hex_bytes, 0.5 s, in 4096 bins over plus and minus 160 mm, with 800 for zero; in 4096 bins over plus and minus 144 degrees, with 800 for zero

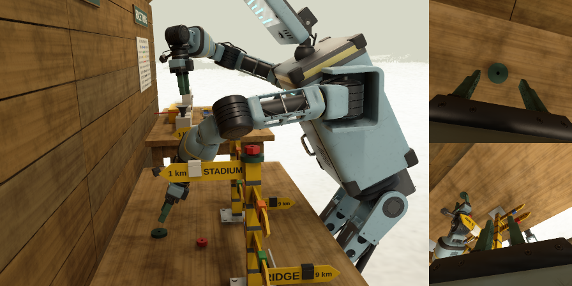R -119 152 1494, 8 100 -5, 35 2 93, 28. L -194 534 1238, -47 88 -1, -2 0 100, 78. Base. Camera 610, -1 23 97, 100 4 0

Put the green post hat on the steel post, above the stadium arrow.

800800800800800800BE77BC7E49548027FE8075DA800800800
